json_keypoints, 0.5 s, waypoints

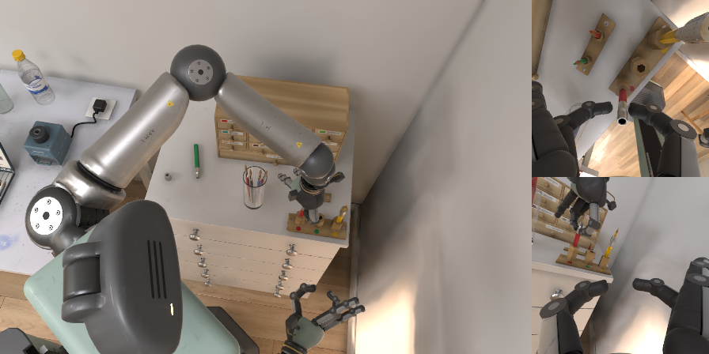R 399 -161 88, 95 30 8, 22 -84 50, 32, tips 0 -25 129, 23 99 132, 0 24 131, -23 101 131. L 524 18 95, 2 3 -100, -41 -91 -4, 20, tips 0 20 129, 23 -103 129, 0 -18 130, -23 -103 129. Base. Camera 86 -195 1125, 37 30 -88, 70 -71 5
{"right": {"points": [285.0, -196.5, 78.8, 393.5, -139.2, 75.1, 404.9, -182.4, 100.9], "thumb": [0.0, -25.5, 128.8], "index": [23.0, 98.8, 132.5], "middle": [0.0, 23.8, 130.5], "ring": [-23.0, 100.7, 130.9]}, "left": {"points": [521.1, 14.1, 215.3, 515.4, -0.5, 94.7, 531.6, 36.0, 96.1], "thumb": [0.0, 19.9, 128.5], "index": [23.0, -102.7, 128.8], "middle": [0.0, -17.8, 130.4], "ring": [-23.0, -102.7, 128.8]}, "base": [0.0, 0.0, 0.000]}

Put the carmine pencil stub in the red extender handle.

{"right": {"points": [284.7, -196.5, 78.9, 393.2, -139.1, 75.1, 404.7, -182.5, 101.1], "thumb": [0.0, -25.8, 128.9], "index": [23.0, 103.6, 128.0], "middle": [0.0, 24.7, 130.4], "ring": [-23.0, 103.3, 128.4]}, "left": {"points": [567.6, 20.9, 246.5, 565.3, 3.4, 126.2, 573.8, 42.3, 126.9], "thumb": [0.0, 19.7, 128.6], "index": [23.0, -102.0, 129.0], "ring": [-23.0, -102.0, 129.0]}, "base": [-0.1, 0.2, 0.000]}
